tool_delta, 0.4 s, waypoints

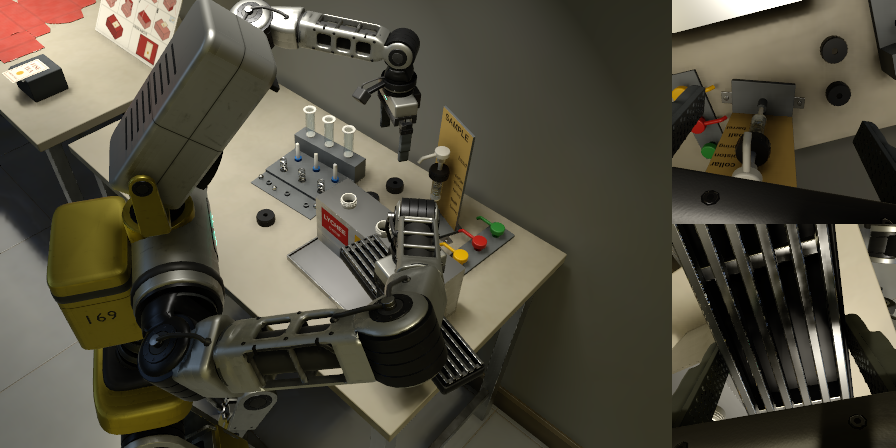R 120 862 644, 0 100 -1, -88 0 -48, 83. L 121 797 1028, 0 100 0, -25 0 97, 110. Base. Camera 1062, 0 72 70, 100 0 0

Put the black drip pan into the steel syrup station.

R500501498500500500494 L500499499500500500500 B526503581
